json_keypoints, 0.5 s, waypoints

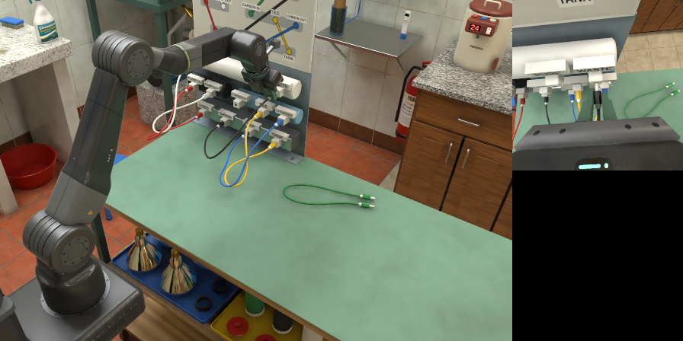R 781 -73 272, 51 0 -86, 2 -100 1, 15. Base. Camera -306 -812 979, 65 47 -60, 60 -80 2
{"arm": {"points": [720.1, -73.5, 375.6, 780.7, -55.7, 272.1, 781.3, -90.3, 272.3]}, "base": [0.0, 0.0, 0.000]}

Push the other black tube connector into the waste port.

{"arm": {"points": [738.4, -73.1, 375.0, 799.5, -62.4, 271.8, 799.8, -82.4, 271.9]}}
